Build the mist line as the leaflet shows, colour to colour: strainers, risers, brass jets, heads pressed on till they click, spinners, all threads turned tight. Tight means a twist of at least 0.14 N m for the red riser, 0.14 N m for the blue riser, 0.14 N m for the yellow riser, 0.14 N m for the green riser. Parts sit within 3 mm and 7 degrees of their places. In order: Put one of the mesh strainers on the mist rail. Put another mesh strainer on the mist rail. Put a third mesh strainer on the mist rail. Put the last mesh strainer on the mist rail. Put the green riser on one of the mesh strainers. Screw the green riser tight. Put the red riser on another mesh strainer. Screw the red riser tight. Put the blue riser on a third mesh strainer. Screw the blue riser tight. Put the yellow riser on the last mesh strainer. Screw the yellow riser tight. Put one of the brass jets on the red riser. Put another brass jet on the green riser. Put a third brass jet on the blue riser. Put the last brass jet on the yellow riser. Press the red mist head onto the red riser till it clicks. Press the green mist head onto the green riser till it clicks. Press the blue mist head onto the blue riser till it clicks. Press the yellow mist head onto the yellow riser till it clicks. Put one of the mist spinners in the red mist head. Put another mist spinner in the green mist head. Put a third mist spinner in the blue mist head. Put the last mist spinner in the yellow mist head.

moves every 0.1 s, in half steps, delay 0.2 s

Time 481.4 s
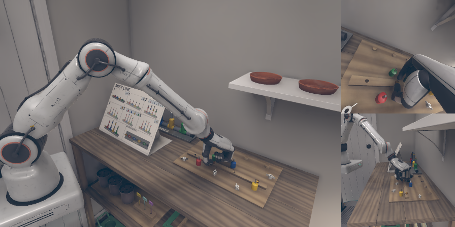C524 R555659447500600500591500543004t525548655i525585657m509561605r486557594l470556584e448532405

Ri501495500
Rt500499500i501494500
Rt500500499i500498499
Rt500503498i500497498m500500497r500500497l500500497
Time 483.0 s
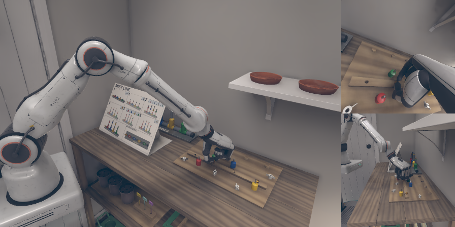C524 R555656447500600500590500543000t524552654i526580656m509563592r486558582l469558575e447531405

R474438554500502500500t501502499m500500503r500500502
R468440573500504500500m500500503r500499502l501499502
R464448584498504502500
R460454590500504502500
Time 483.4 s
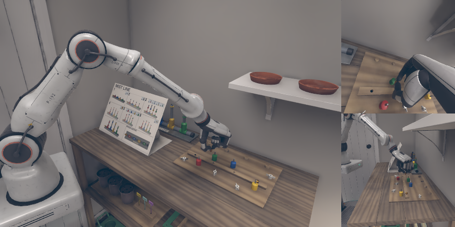C524 R550643459500600500591500541000t525552654i526580656m509562595r486559585l470557577e439525408

R458458591500504500500t500503499i500497499r500501499
R458460591500504500500m500500499l500501499
R457462589500504500500m500501498r500501498l500501498
R453464586500504500500t501504498i501496498m500501497r499501497l500501498
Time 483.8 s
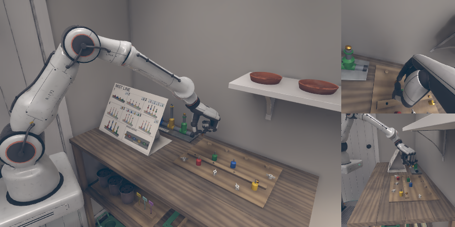C524 R543635477500600499592500539000t525552654i526580657m509562596r486559585l470557577e434523413

R449462585502504500500l500501498
R446462582m500500498
R442462582500504500500
R440462579
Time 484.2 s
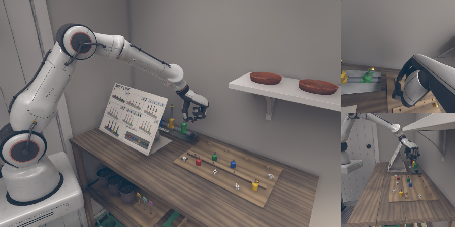C524 R531626498500600500594500535000t525552655i526580657m509563592r485560582l469559575e427522421

R437464576500504502500
R431464573502504502500
R430464569
R428462569500502500500
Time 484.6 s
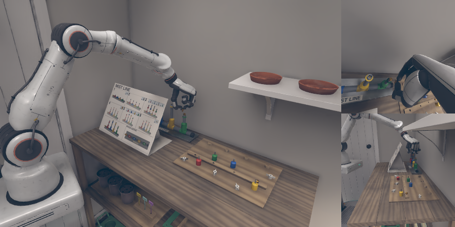C524 R517618516500600500595500532000t525552655i526580657m509563592r485560582l469559575e422522426

R427464566500504500500
R425466566500504502500
R425470564500504502500
R430478561
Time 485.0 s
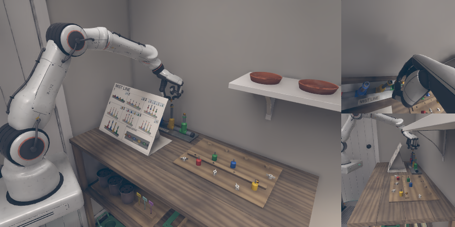C524 R503611529501600500596500530000t525552655i526580657m509563592r485560582l469559575e417522430

R450500544500502500500
R475518523
R491518506
R498504498502500502500
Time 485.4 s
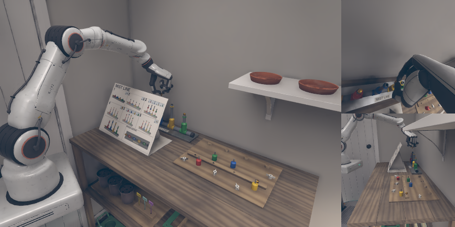C524 R490610542501600499596499527000t525552655i526580657m509563592r485560582l469559575e413525437

R499496496
hold
hold
hold
